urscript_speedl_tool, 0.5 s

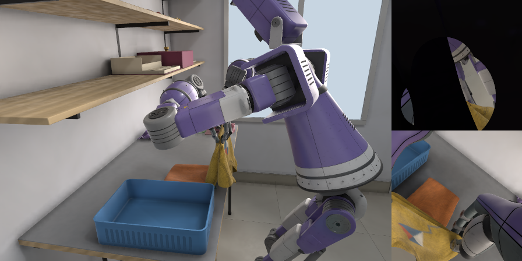R 107 335 1033, 25 97 -5, -95 26 19, 3, tips 13 41 123, 21 58 125, 5 59 125, -12 53 122. L 77 334 883, 0 100 0, -98 0 20, 1, tips 18 -42 123, 20 -59 125, 4 -57 125, -12 -53 122. Base. Camera 569, -1 32 95, 100 3 0

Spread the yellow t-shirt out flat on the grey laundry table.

speedl(in_tool([0.001, 0.071, -0.005, -0.08, 0.00, 0.00]), a=5) # right
rq_move(255) # right
set_thumb([0.000, 0.000, 0.000]) # right
set_index([0.000, 0.000, 0.000]) # right
set_middle([0.000, 0.000, 0.000]) # right
set_ring([0.000, 0.000, 0.000]) # right
speedl(in_tool([-0.001, 0.072, 0.013, 0.01, 0.00, 0.00]), a=5) # left
rq_move(255) # left
set_thumb([0.000, 0.000, 0.000]) # left
set_index([0.000, 0.000, 0.000]) # left
set_middle([0.000, 0.000, 0.000]) # left
set_ring([0.000, 0.000, 0.000]) # left
set_base([0.000, 0.000, 0.000])
